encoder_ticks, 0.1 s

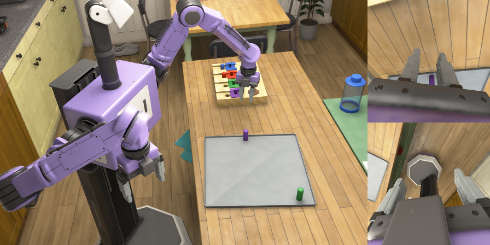R joints 160 70 55 112 0 -145 123, 375 -330 340, 0 0 -100, -41 -91 0, 94. L joints 153 8 -37 113 35 -53 -123, 389 456 107, 1 -10 -99, 100 9 0, 33. Torso joints 709. Base. Camera 824 -863 1082, -39 68 -62, 89 45 -8
3865,2847,2673,3322,2046,394,3448,94,3792,2142,1632,3339,2441,1444,653,33,709,0,0,2048

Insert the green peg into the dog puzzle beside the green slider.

3865,2847,2673,3322,2047,393,3448,94,3756,2090,1717,3308,2521,1425,773,33,709,0,0,2048
